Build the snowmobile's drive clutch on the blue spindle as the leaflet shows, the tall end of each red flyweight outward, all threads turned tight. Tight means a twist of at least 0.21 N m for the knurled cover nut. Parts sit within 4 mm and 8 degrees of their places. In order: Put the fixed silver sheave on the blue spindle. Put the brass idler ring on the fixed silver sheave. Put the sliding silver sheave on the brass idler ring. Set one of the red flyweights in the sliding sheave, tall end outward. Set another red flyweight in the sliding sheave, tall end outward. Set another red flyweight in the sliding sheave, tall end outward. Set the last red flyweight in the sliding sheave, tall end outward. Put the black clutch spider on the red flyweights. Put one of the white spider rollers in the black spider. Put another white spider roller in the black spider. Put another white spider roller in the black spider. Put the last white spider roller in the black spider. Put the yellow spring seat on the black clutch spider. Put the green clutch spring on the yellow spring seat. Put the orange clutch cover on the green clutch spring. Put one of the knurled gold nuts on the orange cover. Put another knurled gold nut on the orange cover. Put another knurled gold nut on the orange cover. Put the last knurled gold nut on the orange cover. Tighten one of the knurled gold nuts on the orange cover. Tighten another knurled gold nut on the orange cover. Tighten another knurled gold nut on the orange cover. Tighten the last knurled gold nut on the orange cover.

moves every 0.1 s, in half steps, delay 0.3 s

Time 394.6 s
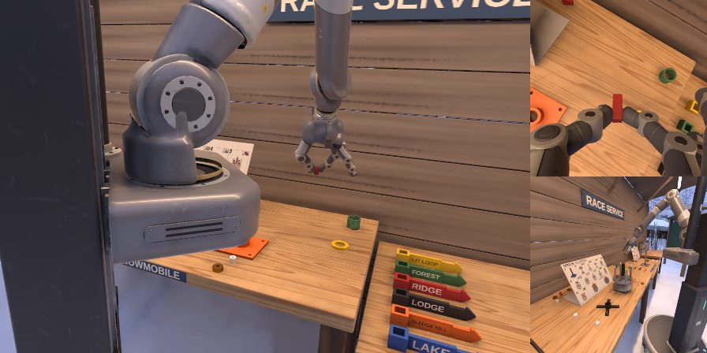C515 R541557499506587548600491503007t500482675i530598675m500512678r470600674e516425400

R455482490501510498500i500499500r500496501e442480496
R469490491500508500500
R476492491500506500500
R470492493500506500500i500498500
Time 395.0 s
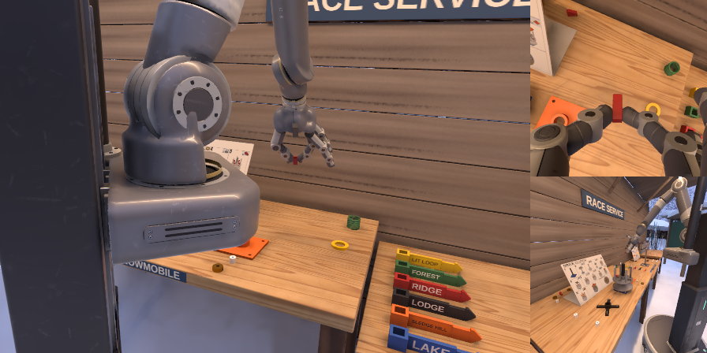C515 R527551495514586549599489491007t500482675i530597676m500512678r470596676e498417399

R469490493500508500500
R471490492501508498500
R473490492501506498500
R471492492501506498500e467494490
